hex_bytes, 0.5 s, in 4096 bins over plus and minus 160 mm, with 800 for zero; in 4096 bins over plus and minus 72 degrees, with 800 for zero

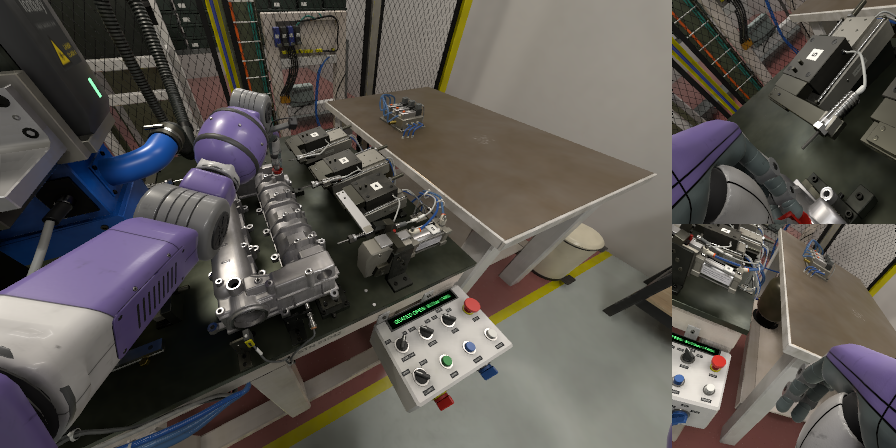R 526 299 -8, -1 100 2, -8 -2 100, 65, tips 16 7 124, 24 86 125, 6 87 125, -10 40 66. L -180 364 619, 0 100 0, 17 0 -99, 0, tips 15 -41 123, 23 -56 125, 6 -56 125, -10 -43 56. Base. Head 6 45. Camera 1426, 0 71 71, 100 0 0

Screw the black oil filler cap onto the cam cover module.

8008008008008008005458008008008008008008008008008008008007FB81189E800800800FFF80380D8068008008008057F080C800800800800800800800800
